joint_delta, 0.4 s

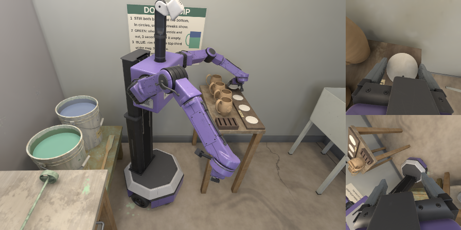R joints 133 18 -20 75 60 -97 -16, 522 -370 982, -11 56 -82, 8 -82 -57, 94. L joints 92 68 54 59 37 94 -89, 418 734 839, -33 62 -71, 88 47 0, 86. Torso joints 735. Base. Camera 543 -929 1629, -31 74 -60, 90 42 5

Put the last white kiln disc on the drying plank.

L457480508472532462523490 B500500500
